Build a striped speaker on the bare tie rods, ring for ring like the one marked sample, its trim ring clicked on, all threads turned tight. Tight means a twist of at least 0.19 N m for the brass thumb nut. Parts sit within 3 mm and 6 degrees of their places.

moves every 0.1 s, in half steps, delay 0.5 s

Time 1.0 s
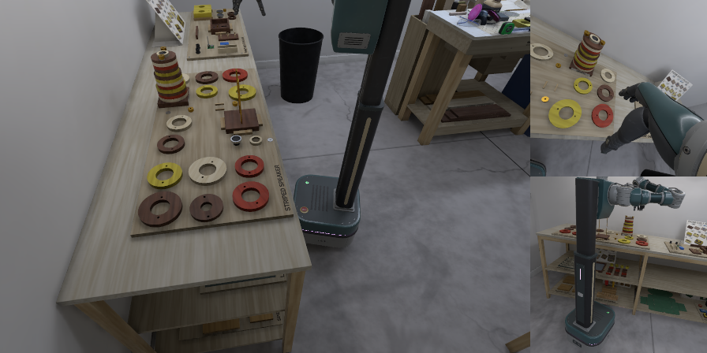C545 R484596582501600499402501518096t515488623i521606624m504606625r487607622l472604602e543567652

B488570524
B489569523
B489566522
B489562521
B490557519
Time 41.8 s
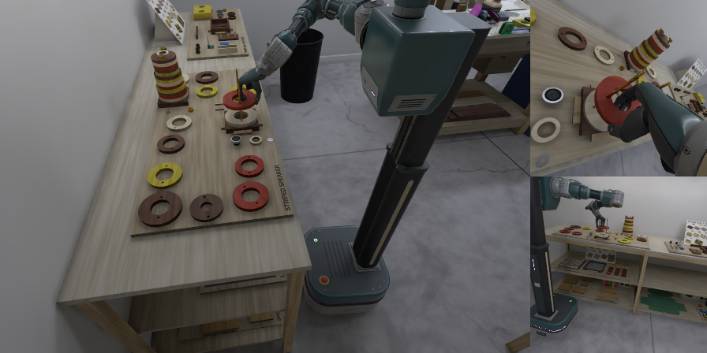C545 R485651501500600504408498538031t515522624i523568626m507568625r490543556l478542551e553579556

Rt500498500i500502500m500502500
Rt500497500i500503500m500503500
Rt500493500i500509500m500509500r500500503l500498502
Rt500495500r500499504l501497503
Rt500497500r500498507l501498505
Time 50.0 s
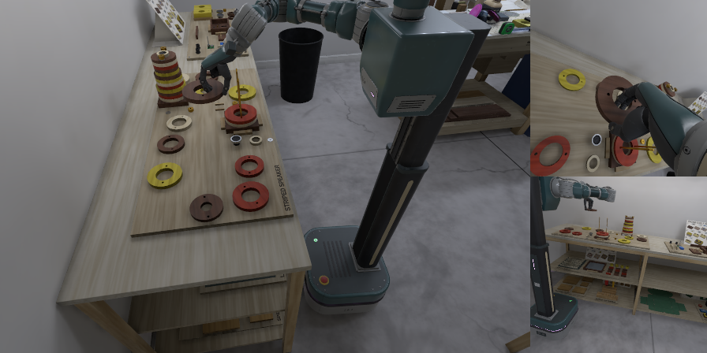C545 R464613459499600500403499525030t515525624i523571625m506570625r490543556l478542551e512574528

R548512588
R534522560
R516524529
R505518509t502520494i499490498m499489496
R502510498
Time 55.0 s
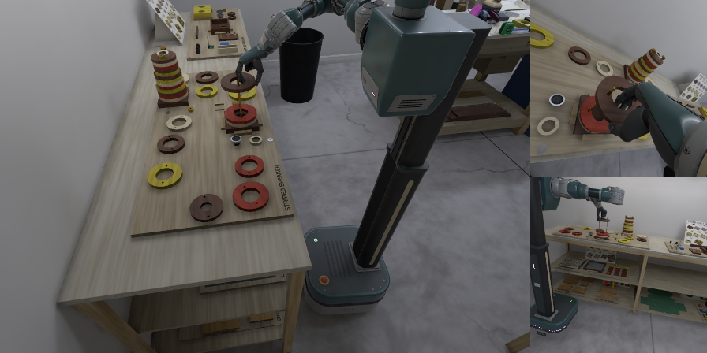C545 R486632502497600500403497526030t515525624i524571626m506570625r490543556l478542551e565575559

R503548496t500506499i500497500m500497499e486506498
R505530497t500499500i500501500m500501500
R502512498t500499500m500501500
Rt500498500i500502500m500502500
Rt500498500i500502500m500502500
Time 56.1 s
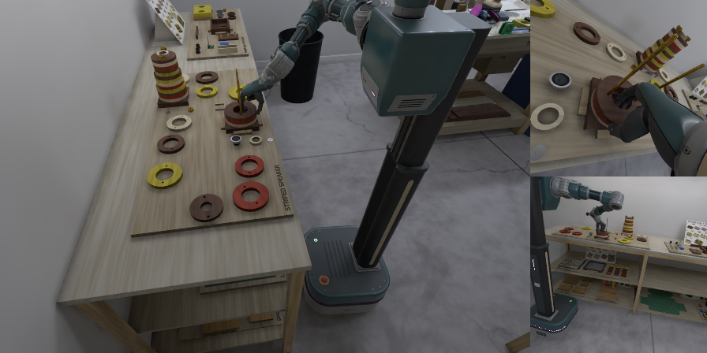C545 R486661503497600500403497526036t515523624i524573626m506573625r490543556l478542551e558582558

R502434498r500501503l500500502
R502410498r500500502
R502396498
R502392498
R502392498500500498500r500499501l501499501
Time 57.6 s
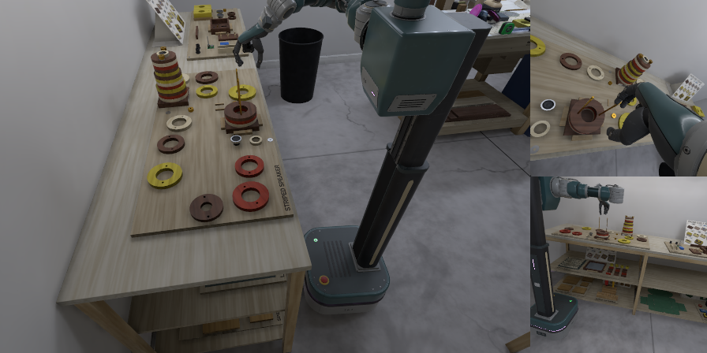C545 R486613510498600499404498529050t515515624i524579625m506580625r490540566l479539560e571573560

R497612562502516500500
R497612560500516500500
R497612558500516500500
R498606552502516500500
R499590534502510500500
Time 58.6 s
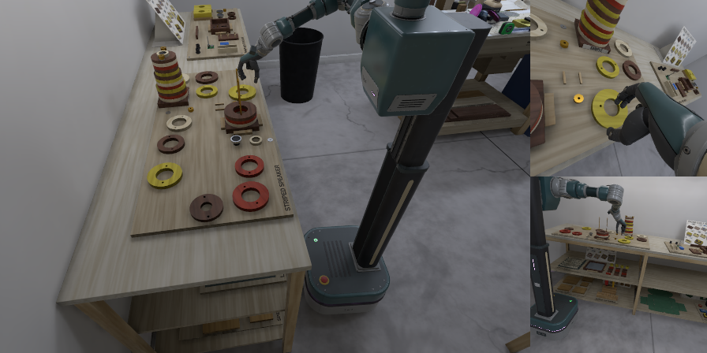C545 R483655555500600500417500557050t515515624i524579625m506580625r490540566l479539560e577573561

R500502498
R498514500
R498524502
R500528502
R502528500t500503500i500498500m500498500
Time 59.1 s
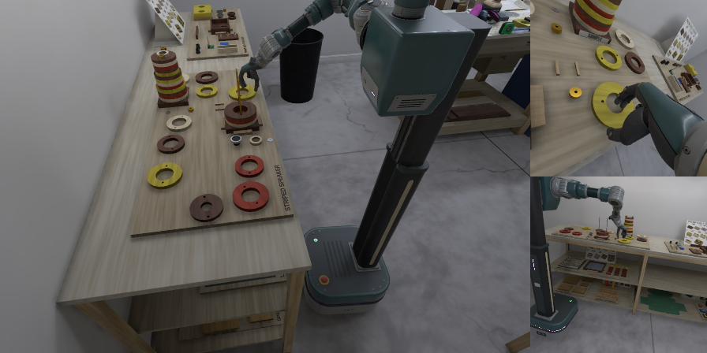C545 R483664557500600500418500558050t515515624i524579625m506580625r490540566l479539560e573575560

R502526498t500508500i500492500m500492500
R503522496t500504501i500495501m500495501
R502514498t501510499i499496500m500496499r500500499l500501499
Rt500499500i500499500m500499500l500501500
Ri500494500m500495500
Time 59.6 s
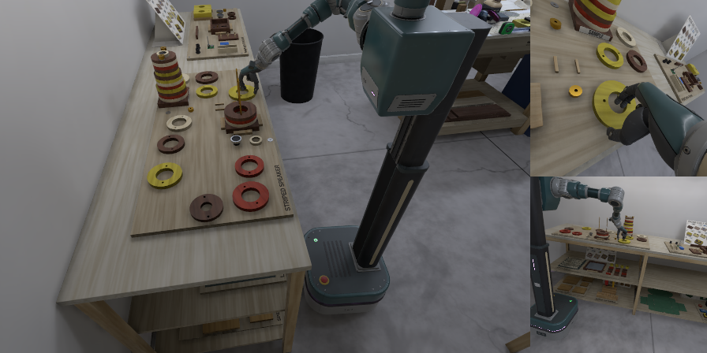C545 R482668558500600500418500558050t515515624i524579625m506580625r490540566l479539560e571576560

Ri500496500
Ri500501500m500495500l500499500
Rt501515498i499495499m500495498r500500499l500500499
R503492496t502530492i499487496m499489495r500500497l500500497
R503464496t503530491i499486496m499489495l501500497
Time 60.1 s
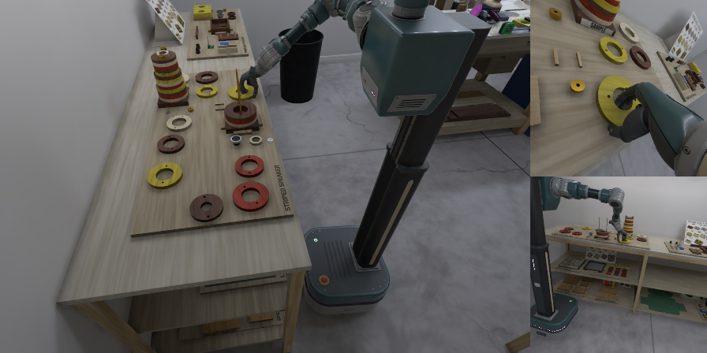C545 R482673558500600500418500558035t515523624i523573625m506573625r490540566l479539559e568577560

R501430496t502526492i499486496m499486495r500500497l501501497
R503406490500498500500t502526492i499485496r500500497l501501498
R505398482500494500500l501501498
R504398474500494500500t502527491i498485496m500485494r500500497l500500498
R502398470500492500500e534494501
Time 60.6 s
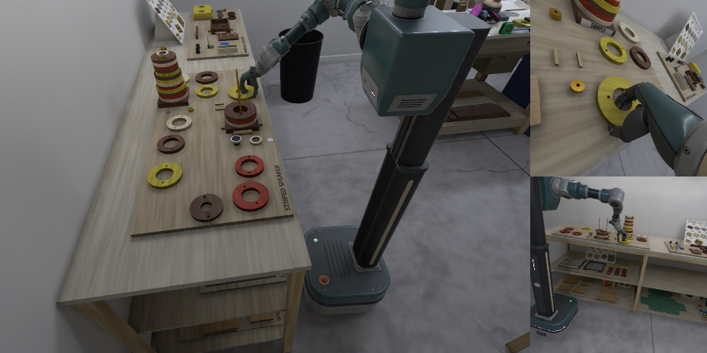C545 R482673558500600500418500558031t515523624i523570625m506569625r490540564l478539559e568577560

R502400470500492500500t503524493i498487497m499487495r500501497l500500498e526500502
R504400470500492500500t502522494i499488497m499488496l500501498
R505402466500492500500t502520494i499489497m499489496l500501498
R504406458500492500500t502518495i499490497m500490496r500501499l500501498
R504414444500490500500t502517496i499490498m499490497
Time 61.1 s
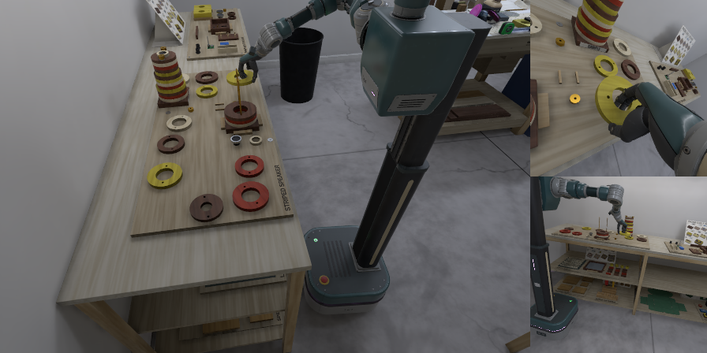C545 R483651555500600500417500556030t515524624i524569625m506569625r490540560l479540555e578572561

R504426430500490500500r500501499
R506444416500490500500t502521495i499489498r499501499
R506460406500492500500m500490496
R507480400500492500500t502520495i499490497r499501499
R507492398500492500500t501518496m500491497
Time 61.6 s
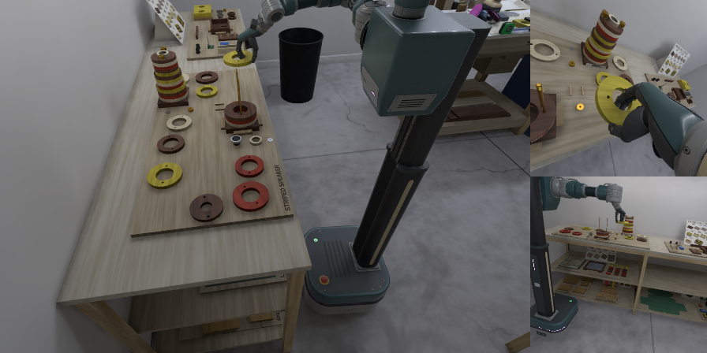C545 R483625547500600500413500549031t515523624i523569625m507569625r490541557l478541552e583572561

R509498396500492500500t501516496i500492497m499492497
R509502398500492500500i500492498r500501500
R507512414500492500500
R505522438t502519495i499490498m500491497
R505522466t502521494m500490496
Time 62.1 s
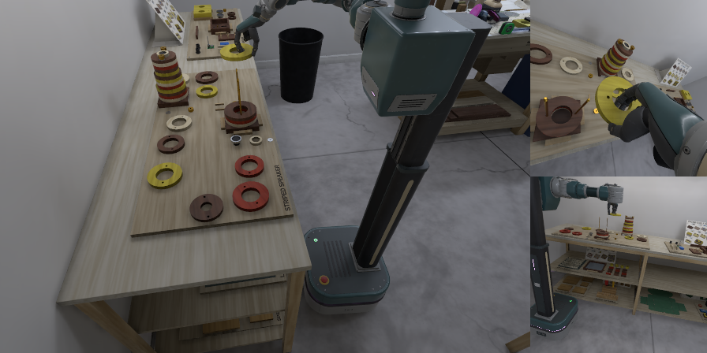C545 R484612525500600500409500542031t515523624i523569626m507569625r490542556l478542551e575572561

R504518486i499489497
hold
Rt502520495
hold
hold
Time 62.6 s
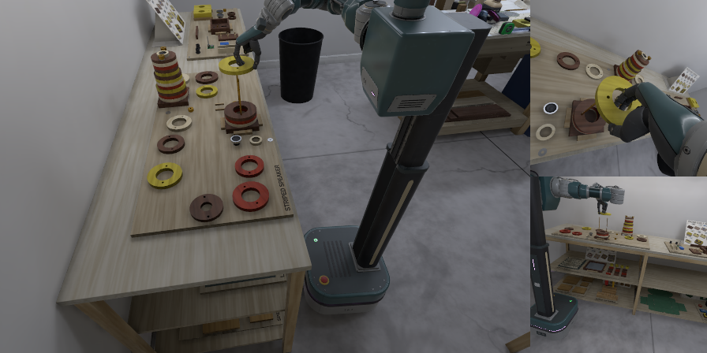C545 R485615502500600500407500536031t515523624i524569625m506569625r490543556l478542551e559574558

R500506500502502502500
R500512500501506504500
R502514498
R502512498e504496503
Re506494501
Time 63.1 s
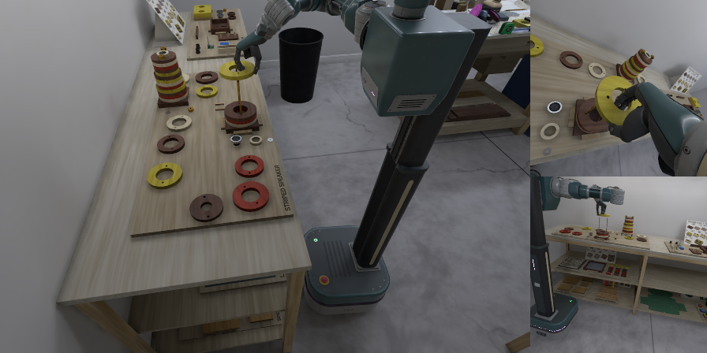C545 R485617501500600500407500536031t515523624i524569625m507569625r490543556l478542551e558575558

R502500498500502502500
hold
hold
R503504496
R503508496
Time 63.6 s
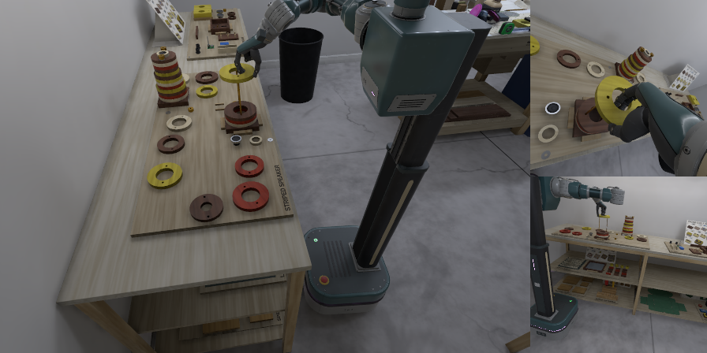C545 R485621501499600501408498538031t515523624i524569625m507569625r490543556l478542551e557575558

R502508498
R502506498
hold
R501500494
R501498496
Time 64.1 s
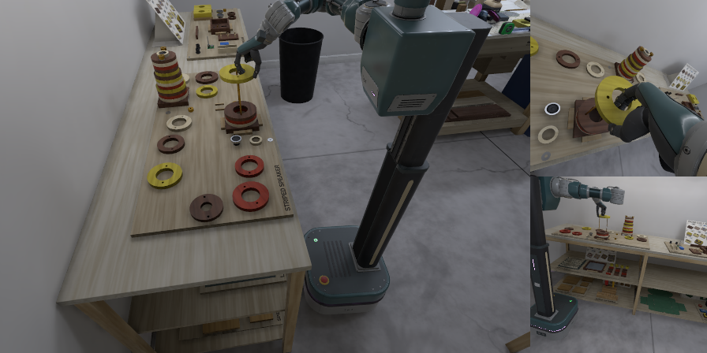C545 R485622501498600500408498539031t515523624i524569625m507569625r490543556l478542551e557575558

R500498500500500498500
R504498503
hold
R507500497
R505500495
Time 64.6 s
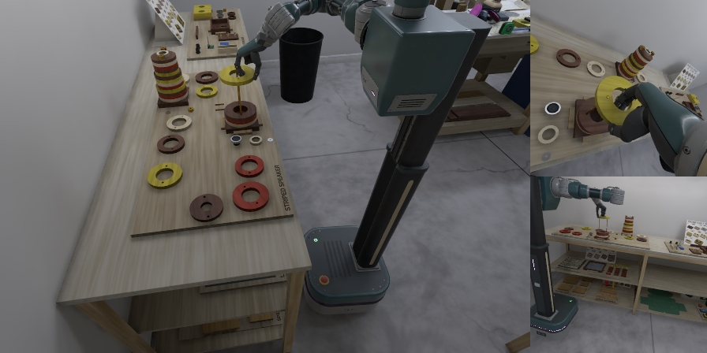C545 R485623501498600500408498539031t515523624i524569625m507569625r490543556l478542551e557575558

R503502496
R503504496t504521495m499490497
R502502498
hold
hold
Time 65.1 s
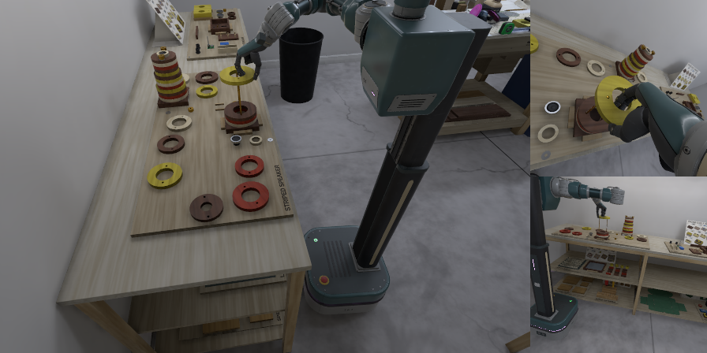C545 R485623501499600500408499539031t515523624i524569625m507569625r490543556l478542551e557575558

R502524498t503520495i498490498
R502552498t503519495m499491497
R502574498
R502582498t503518495i499491497
R502586498
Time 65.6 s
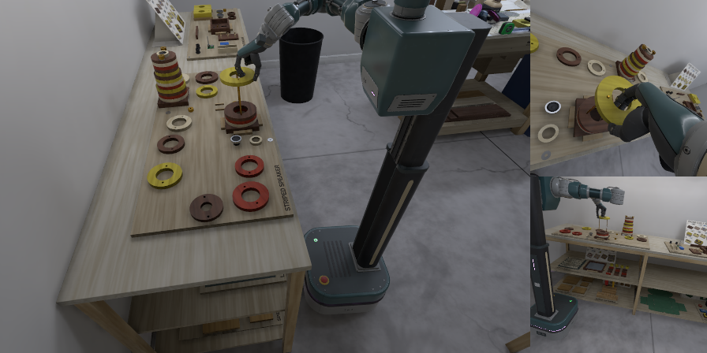C545 R485624501499600501408499539031t516523624i524569625m507569625r490543556l478542551e557575558

R502582498t502517496i499491498m499492497
R502572498500500502500t502519495i499490498m499491497
R504560499t502516496i499492498m499492497e492512497
R504542499t501506499i500497499m500497499e492506497
R502526498t501499500i500501500m501500500e492502497
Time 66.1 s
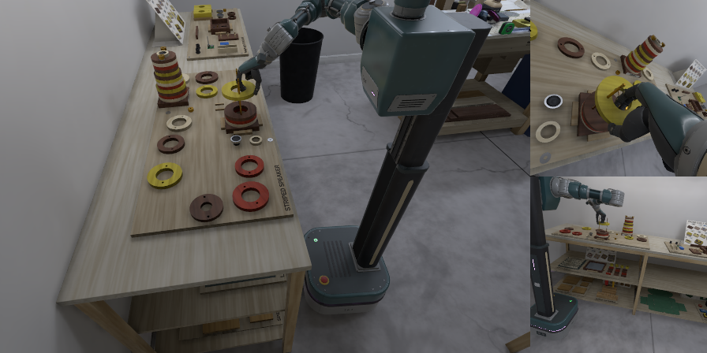C545 R485640501499600501408499539031t516523624i523569625m507569625r490543556l478542551e557578558

Rt501499500i500501500m500501500e500502500
R501502496t501498500i500502500m500502500
Rt500498500i500503500m500503500
Rt500495500i500506500m500507500r500499501l500499501
R502498498t500493500i500507500m500508500r500500503
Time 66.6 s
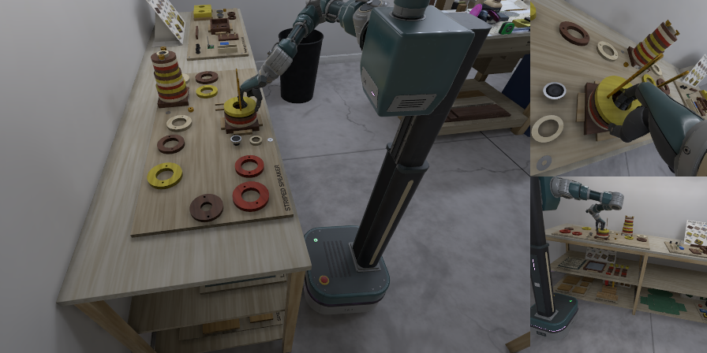C545 R485656501499600501408499539032t515523624i524570625m507570625r490543556l478542551e554582556

Rt500495500r500499504l501498505
Ri500503500r500499503l501499504
Rt499499500r500498506
R502480498m499500500l501499503
R502448498r500499505
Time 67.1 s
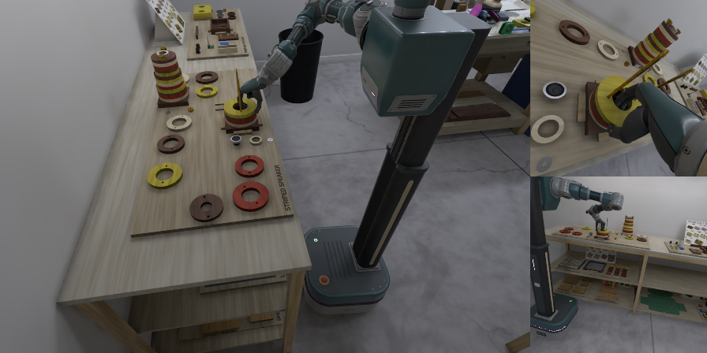C545 R485657501499600501408498539042t516518624i524575625m507575626r490543557l478541551e553583556

R502418498r500500502l501499503
R502400498r500500502l500500502
R502390498r500500501
R502388498
R503390494t500501500m500499500
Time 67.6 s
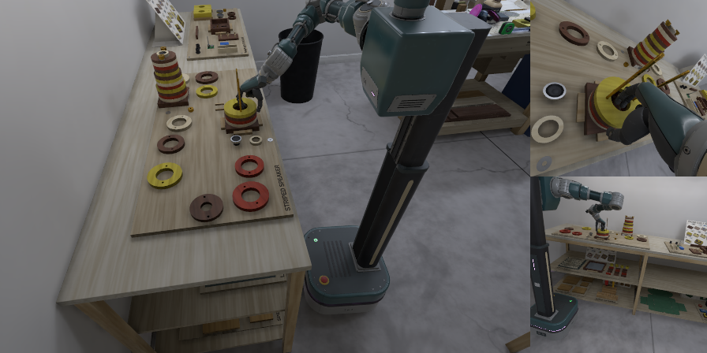C545 R485655501499600501408499539050t515514624i524579625m506580626r490540564l479539557e553583556

R504392484t501511499i500495500m500495499r500500499l500501499
R509412455502496498500t500502500i500498500m500497500r500499500l500500501e457482490
R513446411502490498500t500508499i500495499m500495499r500500499l501500500
R514474379500486500500t501519496i499489498m500489497r500500497l501500498e391490458
R516492367500486500500t500499500i500499500m500499500r500501500l501500500
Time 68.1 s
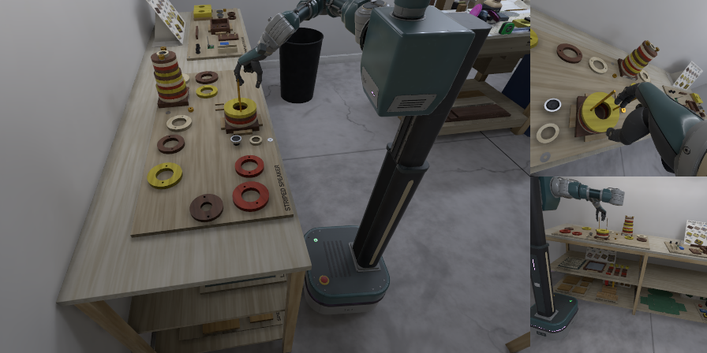C545 R485628501498600500408498539051t515514624i524579625m506580626r490540566l479539559e558577558

R520502365500486500500i500503501m500503501r500500501l500500501e376496425
R522512366500486498500
R519522369500486500500
R517538373500484500500
R517558381500484500500
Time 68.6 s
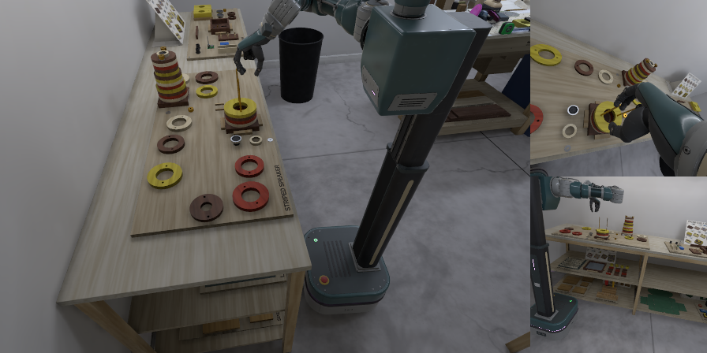C545 R487612482498600500405498532026t516529622i523570624m506570623r490540564l479539558e542573552

R516574391500484500500
R515584397498486500500e449480408
R515588401498486500500e455476404
R514586403500486500500
R515590401498486498500
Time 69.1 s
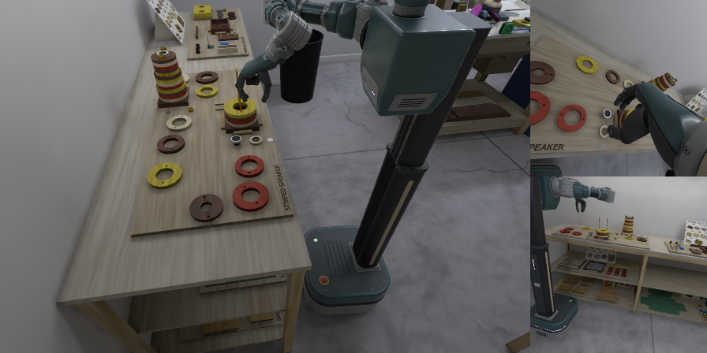C545 R492618448499600501402499519042t515519624i523575625m506576625r490540566l479539560e511575526

R512588405498486500500
R513590409498486500500
R511584425500488502500
R507572453500492502500
R503550478
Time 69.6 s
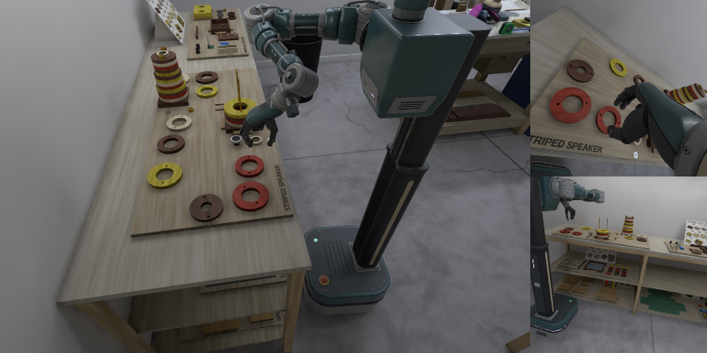C545 R495641421500600501400500506042t515518624i523575626m506576625r490540566l479539560e497580499

R503524494
hold
hold
hold
hold
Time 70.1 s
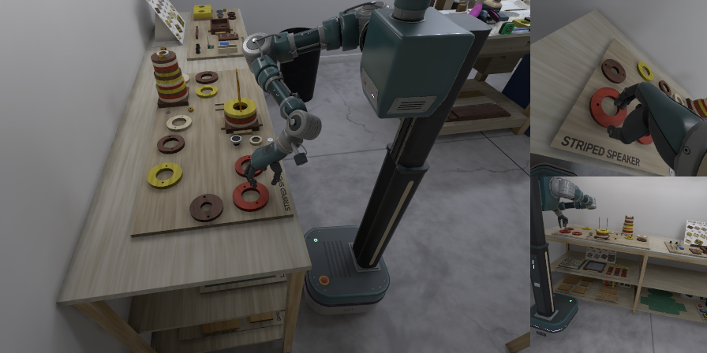C545 R498662402500600501400500497042t515518624i523575626m506576625r490540566l479539560e496595480

R500516500
R502534500
R502540500
R502532500t500503500i500497500m500497500
R502528500t500509500i500491500m500492500
R502526498t500502500i500497500m500498500
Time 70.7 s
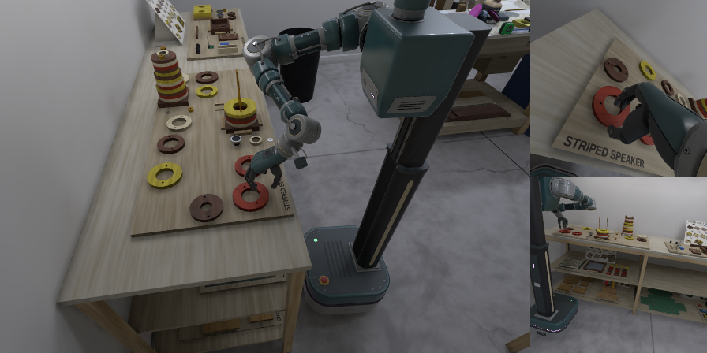C545 R498664402500600500400500497042t515518624i523575626m506576625r490540566l479539560e497597479

R502516498t501510499i500495499m500496499r500500499l500500499
Rt500500501i500497500m500498500r500501500l501500500
Rt500502500i500495500m500496500r500500501l501500500
R500502498500500500500t500503500i500501500m500496500
Rt500502500i500498500m500499500r500499500
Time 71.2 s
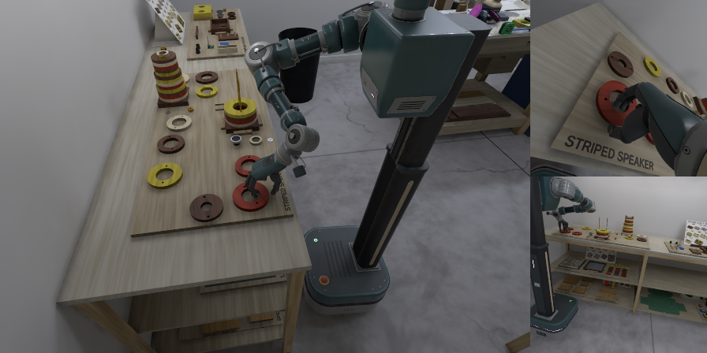C545 R498672403500600500400500497036t515521624i523572626m506573625r490540566l479539560e499602479

Rt502518496i499491498m500493498r500500498l500500499
R502498500t503531489i498483495m500487495r500500497l500500497
R502468500t505538483i498481493m499483492r500500497e493478505
R499432506t504534486i498482494m499485493r500500497l501500497e488458510
R498406526500504500500t504532487m499484493r500500497l501501497e487446532
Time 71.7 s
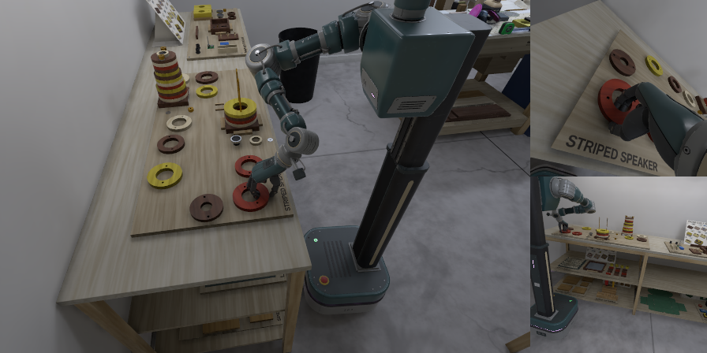C545 R498674403500600500400500496028t515525624i524568626m506568625r490540567l479539560e499603479

R496396554500508500500t503529488m500485494r500500497e492444555
R493396578500510500500t503526490i498485495m500487495r500500497l500500498e499440577
R491400590502512500500t503523492i498487496m499489496r500500497l500500498e505438590
R490402596502514500500t502520494i499488497m499490497l500500498e514436595
R490400596502514500500t502518495i499489497m499491497r500501498e524436599
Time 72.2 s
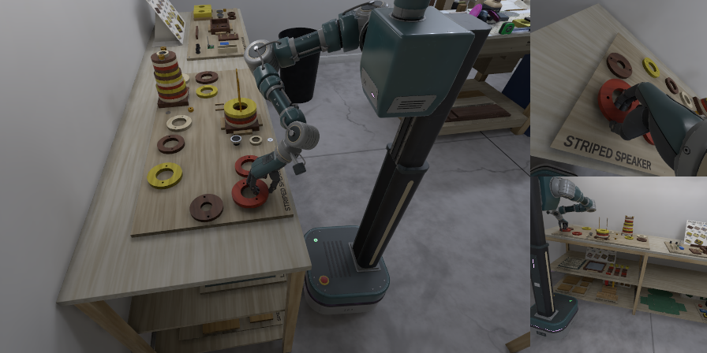C545 R497668403500600500400500497023t515529624i524567625m506567625r490540563l479539557e498599480

R488400595502514500500t502517495r500501498l500501499e534434600
R488404595502514500500t502516496i499490498m500492497l500501499e544442601
R489412601500514500500t502516496i499491498r499501499
R488422609500514498500t502518495i499490497l500501499
R486442619502514498500t503517495r499501499e595472613
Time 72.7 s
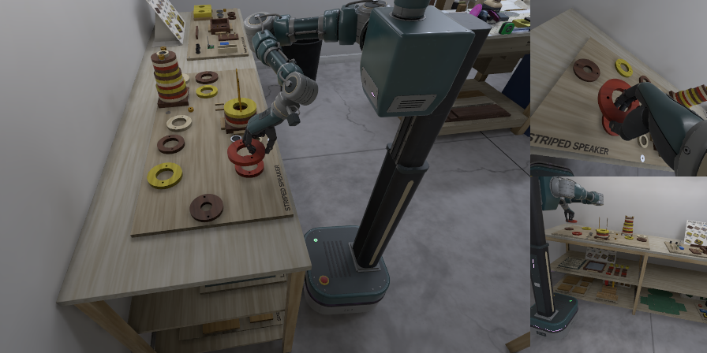C545 R495641423500600500400500506024t515528624i523567625m506567625r490540559l479540553e498584500

R486456625502516500500e609482609
R485476629500516500500e624500603
R485490631500514500500t502518495r500502499e632512590
R483498631502514500500t502519494m499491496e631514574
R484502625502514500500t502520494i498489497
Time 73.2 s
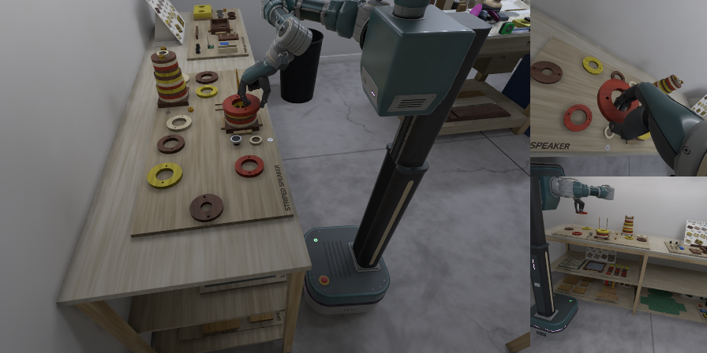C545 R491617450500600499402500518024t515527624i524566626m507567625r490541557l479541551e512570528

R488512597502510500500t503520494
R492522566502506502500t503521494m499491497
R497524532
R501518508i499488497
hold
